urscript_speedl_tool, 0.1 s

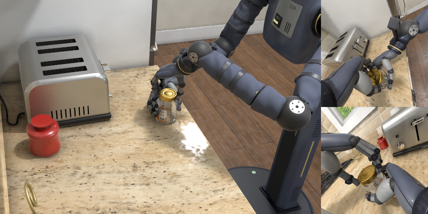R 75 829 1145, 25 37 -90, -96 -1 -27, 56, tips 16 10 124, 22 80 125, 5 82 125, -12 85 122, -27 83 109. L 79 774 1162, 0 100 1, 78 0 -62, 52, tips 15 -15 124, 22 -80 126, 4 -83 126, -13 -78 122, -28 -76 109. Camera 882, 4 58 81, 100 -6 0

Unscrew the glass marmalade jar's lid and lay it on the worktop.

speedl(in_tool([0.000, 0.000, 0.000, 0.00, 0.00, 0.00]), a=5) # right
rq_move(146) # right
set_thumb([0.000, 0.000, 0.000]) # right
set_index([0.000, 0.000, 0.000]) # right
set_middle([0.000, 0.000, 0.000]) # right
set_ring([0.000, 0.000, 0.000]) # right
set_little([0.000, 0.000, 0.000]) # right
speedl(in_tool([0.003, -0.007, -0.002, 0.03, 0.01, -1.54]), a=5) # left
rq_move(159) # left
set_thumb([0.010, -0.081, -0.041]) # left
set_index([-0.001, 0.050, -0.010]) # left
set_middle([0.009, 0.020, 0.000]) # left
set_ring([0.005, 0.015, -0.002]) # left
set_little([0.000, 0.000, 0.000]) # left
